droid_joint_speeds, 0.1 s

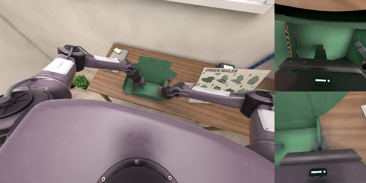R joints 66 32 -114 95 -28 -49 132, 494 -98 863, 56 2 -83, 3 -100 0, 9. L joints 66 32 -108 79 -37 0 135, 476 74 839, 7 -40 -92, 2 -92 40, 0. Torso joints 870. Base. Camera 104 16 1559, 40 12 -91, 28 -96 0

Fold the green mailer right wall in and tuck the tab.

[-0.05, -0.05, -0.04, -0.10, 0.10, 0.03, -0.05, 0.93, 0.00, 0.00, 0.00, 0.00, 0.00, 0.00, 0.00, 1.00, 0.000, 0.000, 0.000, 0.00]
